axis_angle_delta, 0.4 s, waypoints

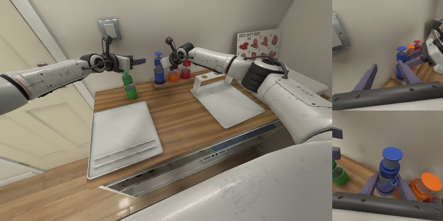R 789 -219 987, 74 26 -63, 32 -95 -1, 56. L 767 -88 1077, 68 -66 -32, -70 -71 0, 72. Base. Head -20 49. Camera 143 -27 1345, 62 -23 -75, -34 -94 0

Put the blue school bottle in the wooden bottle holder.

right position: -0.1 0.0 -2.1; rotation: 0.47 -0.78 0.42 0.1; gripper: 4.6
left position: 0.0 0.0 0.0
base: 0.0 0.0 0.0
